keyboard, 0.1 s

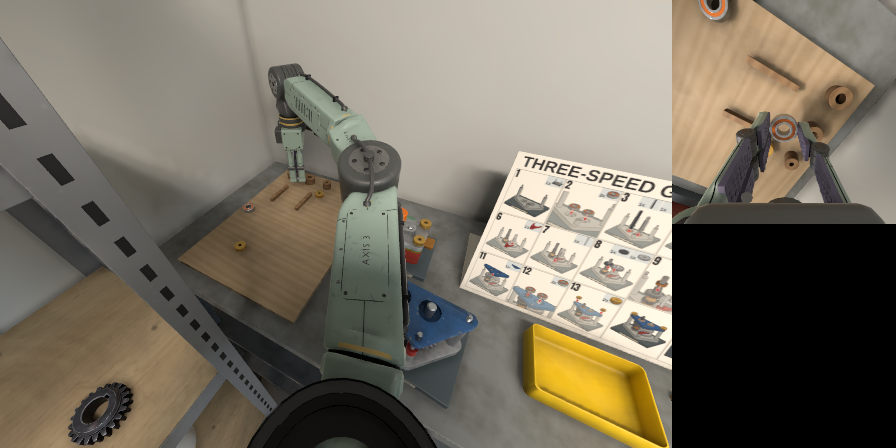R -115 409 652, 0 100 1, -4 -1 100, 33. Base. Head 3 44. Camera 492, 0 69 72, 100 0 0

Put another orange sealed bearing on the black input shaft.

> d10 r9 s19 x8
